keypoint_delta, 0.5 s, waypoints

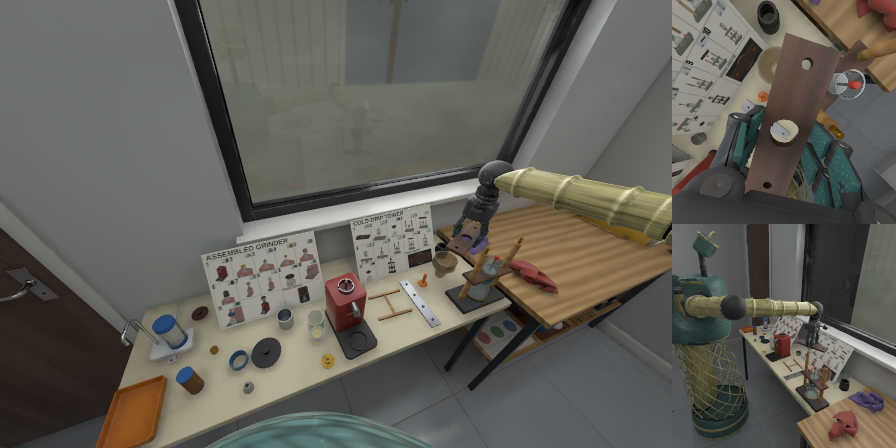R 466 513 610, -1 100 1, 68 1 -73, 58. Base. Camera 842, 0 60 80, 100 0 0

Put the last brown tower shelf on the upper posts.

R602470527528500504476499495 B500500500
